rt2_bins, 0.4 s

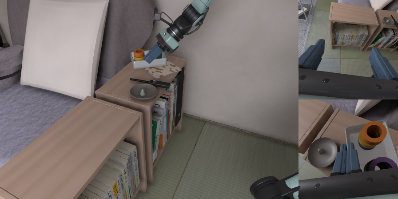R 332 -632 565, 74 -3 -67, -5 -100 0, 3. L 293 76 746, 58 -64 -50, -74 -68 0, 94. Camera 499 134 953, -17 -78 -60, -97 23 -3

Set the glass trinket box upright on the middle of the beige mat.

0 100 90 101 129 127 121 255 128 128 128 128 128 128 0
